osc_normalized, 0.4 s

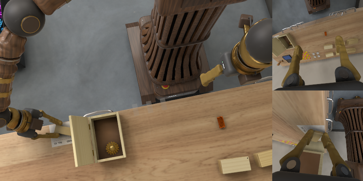R 426 -578 22, 22 53 -82, -92 39 1, 25. L 424 -78 336, 0 0 -100, 0 100 0, 100. Camera 555 -329 983, -21 4 -98, 20 98 0

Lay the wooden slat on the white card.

[0.002, 0.001, -0.005, 0.000, 0.009, 0.008, 1.00, 0.000, 0.000, 0.000, 0.000, 0.000, 0.000, -1.00]
